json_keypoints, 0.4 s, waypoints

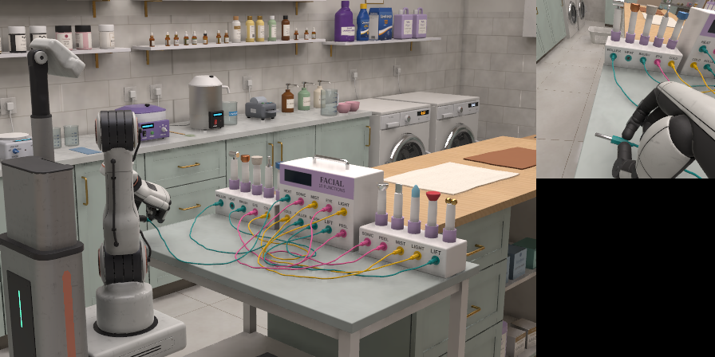R 406 361 57, 13 41 -90, 95 -30 0, 0, tips 25 52 155, 26 78 157, 9 63 91, -14 58 81, -31 59 73. Base. Camera -1011 -1597 746, 69 69 -22, 70 -71 0
{"arm": {"points": [390.7, 312.4, 165.1, 396.4, 364.3, 56.6, 415.5, 358.3, 56.6], "thumb": [24.5, 51.6, 154.6], "index": [26.1, 78.0, 156.6], "middle": [9.2, 62.5, 90.8], "ring": [-14.1, 58.3, 81.4], "little": [-30.7, 58.7, 73.4]}, "base": [0.0, 0.0, 0.000]}

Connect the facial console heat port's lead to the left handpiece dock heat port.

{"arm": {"points": [440.6, 314.0, 187.1, 461.8, 362.7, 79.0, 478.3, 350.6, 78.8], "thumb": [25.4, 60.1, 151.1], "index": [27.4, 70.3, 152.9], "middle": [9.2, 63.5, 89.8], "ring": [-14.7, 60.9, 79.5], "little": [-30.4, 59.1, 72.4]}, "base": [0.1, 0.1, 0.000]}
